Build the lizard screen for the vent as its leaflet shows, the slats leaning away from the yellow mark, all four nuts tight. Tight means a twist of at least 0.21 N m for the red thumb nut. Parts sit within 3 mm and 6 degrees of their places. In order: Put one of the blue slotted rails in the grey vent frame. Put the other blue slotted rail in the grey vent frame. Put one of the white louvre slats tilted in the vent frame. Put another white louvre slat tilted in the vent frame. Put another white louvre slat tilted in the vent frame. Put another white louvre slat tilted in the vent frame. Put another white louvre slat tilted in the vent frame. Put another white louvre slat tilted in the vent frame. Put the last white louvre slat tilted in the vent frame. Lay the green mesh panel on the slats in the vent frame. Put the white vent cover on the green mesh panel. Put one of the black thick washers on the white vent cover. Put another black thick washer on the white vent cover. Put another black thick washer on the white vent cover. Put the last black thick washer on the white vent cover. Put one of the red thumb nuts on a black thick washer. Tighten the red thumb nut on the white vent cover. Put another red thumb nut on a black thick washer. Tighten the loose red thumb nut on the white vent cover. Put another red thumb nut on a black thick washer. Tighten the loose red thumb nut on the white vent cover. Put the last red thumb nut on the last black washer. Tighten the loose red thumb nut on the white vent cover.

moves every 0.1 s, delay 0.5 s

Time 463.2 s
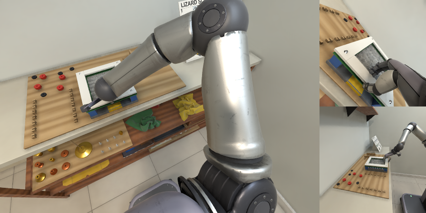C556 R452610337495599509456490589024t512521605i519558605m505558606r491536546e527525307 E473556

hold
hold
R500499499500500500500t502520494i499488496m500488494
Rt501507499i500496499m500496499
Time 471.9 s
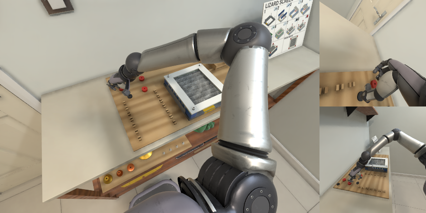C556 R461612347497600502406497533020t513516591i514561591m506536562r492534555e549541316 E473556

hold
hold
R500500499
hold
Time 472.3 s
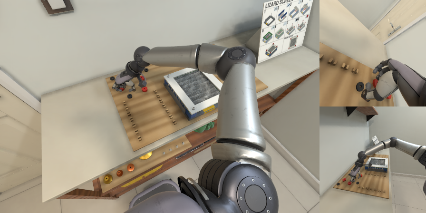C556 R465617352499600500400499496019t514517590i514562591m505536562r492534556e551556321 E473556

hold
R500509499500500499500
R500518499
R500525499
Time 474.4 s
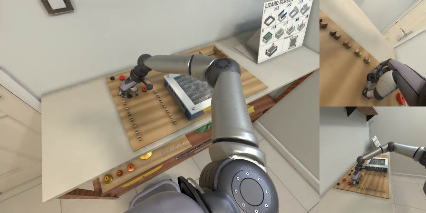C556 R467629354500600500402500480012t514522591i514556591m505536562r492534556e548564322 E473556

R500498499t500503499i500496499m500500497
R500495499m500500497r500500498
R500490499r500500498e504500499
R500484499m500500497r500500498e504497499
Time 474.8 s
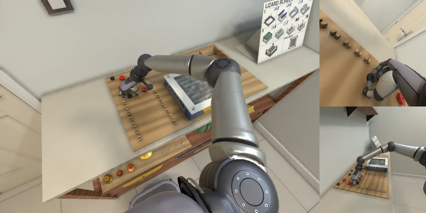C556 R467629354500600500402500480011t514522590i515555591m505536562r492534555e548564322 E473556

R501472498
R503461497m500500498r500501498
R506452496500501500500
R509449495500502500500
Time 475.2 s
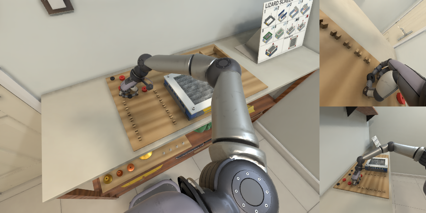C556 R467628354500600500402500480010t514523590i515555591m505537557r492534552e549564322 E473556

R519455491500504500500
R531464486500506500500i501495498m500501499r500501499
R543477481500508500500
R550488478500510500500
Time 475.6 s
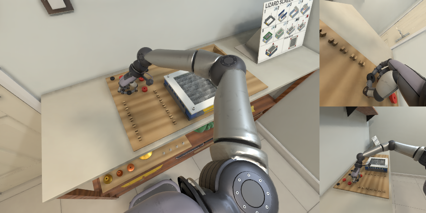C556 R468618354500600500402500480010t514523590i515555591m505537555r492535549e551560321 E473556

R553495477500510500500e557507472
R553498476499511500500e557514468
R554499476499510500500
R554499476500511499500
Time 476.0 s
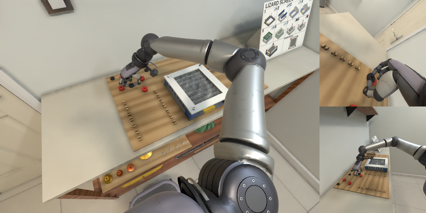C556 R475607351500600500401500485010t514523590i515555591m505537554r492535549e557554319 E473556

R554499476500510499500
R554500476500511499500
R554500477500511500500
R554500477499511500500
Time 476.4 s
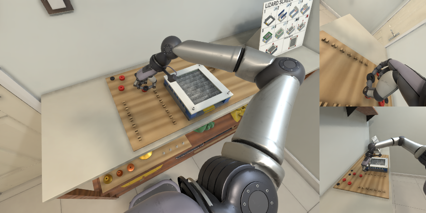C556 R493605344499600500400499498010t514523590i515555591m505538554r492536548e579557308 E473556

R554499477499510500500
R554500477499510499500
R550504479500510499500
R543507482500509499500
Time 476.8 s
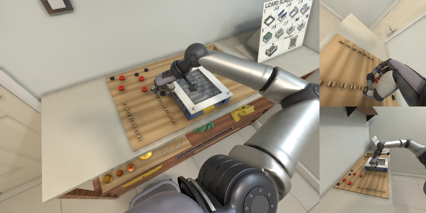C556 R509605337500600500400500508010t514523590i515555591m505538554r492536548e591563297 E473556

R531509487
R520510492499504499500
hold
hold
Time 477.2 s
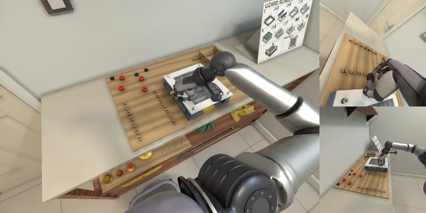C556 R528605329499600500402499521010t514523590i515555591m505538554r492536548e602580277 E473556

hold
hold
hold
R499500500
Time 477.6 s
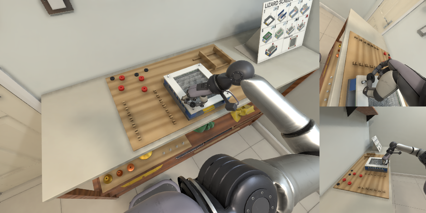C556 R536608326500600500404500526010t514523590i515555591m505538554r492536548e603586268 E473556

hold
hold
R499500501
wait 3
R499503499
R500506498
R500509498
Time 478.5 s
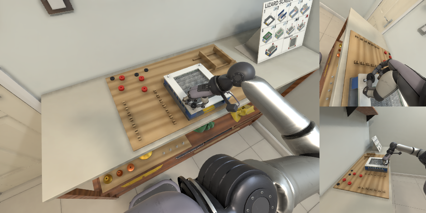C556 R537608326500600500404500527010t514523590i515555591m505538554r492536548e603586267 E473556

R500508499
hold
R499503499
hold
hold
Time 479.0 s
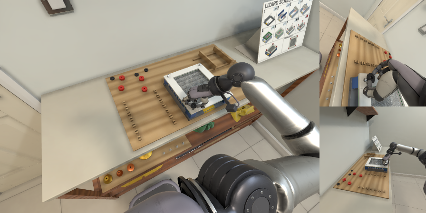C556 R537609326500600500404500527010t514523590i515555591m505538554r492536548e603586267 E473556

hold
R499503500
R499506500
R500507500
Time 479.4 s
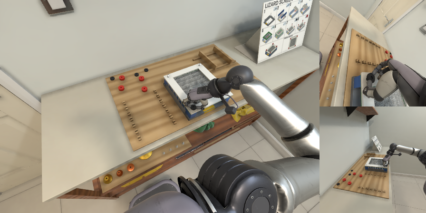C556 R537611326500600500404500527010t514523590i515555591m505538554r492536548e603587266 E473556

hold
hold
R499500500
hold
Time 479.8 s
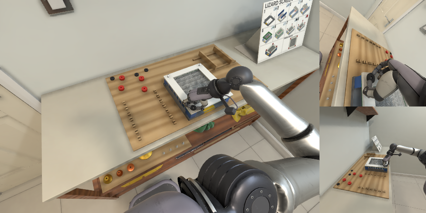C556 R537612326500600500404500527010t514523590i515555591m505538554r492536548e603587266 E473556

hold
Rt500501500i501498499
R499499500t500501500i500499500
Rt500498500i500502500
Rt499497500i499503500
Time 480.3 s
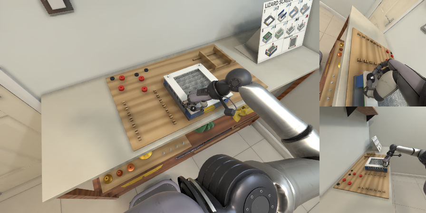C556 R537614326500600500404500527010t514523590i515555591m505538554r492536548e604587265 E473556

Rt499495501i499504500
Rt499496500i499504500m500499502r500499502
Ri500503500m500499505r500499504
Ri500502500m500499506r500499504
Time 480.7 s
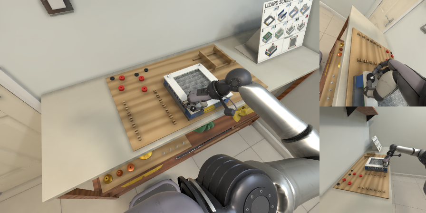C556 R537614326500600500404500527011t514523591i515555592m505538554r492536548e604587265 E473556

R499499500m500500505r500499504
R499498500m500500504r500499503
hold
R499498500r500500502
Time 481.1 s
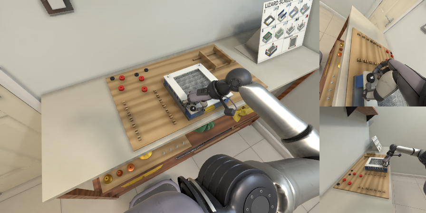C556 R537613326500600500404500527017t513518591i514560592m505537555r492535549e603587265 E473556

Rr500500501
hold
hold
R498492500t500498500i499502500
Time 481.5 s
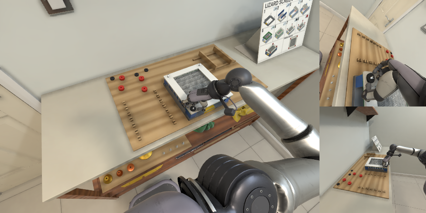C556 R537613326500600500404500527018t513518590i514561592m505536562r492534554e603587265 E473556

R497482501500501500500
R496468503500502500500i500501500
R494456505500503500500
R490450508500506500500
R485450513500509500500
R476462523500517500500
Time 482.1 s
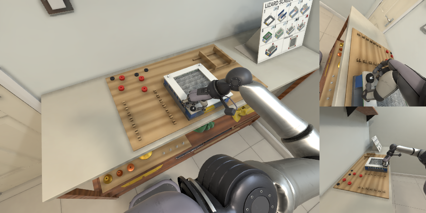C556 R537612326500600500404500527020t513517590i514562592m505536562r492534555e603586266 E473556

R466476532500523500500
R459488540500528500500
R455495543501530500500
R454498544501532500500
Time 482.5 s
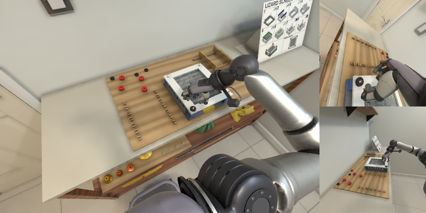C556 R535599328500600500405500531021t513516590i514562592m505536562r492534555e603582273 E473556

R454500544501532500500
R454500545501532501500
R454501545501532501500
R453500545501532500500
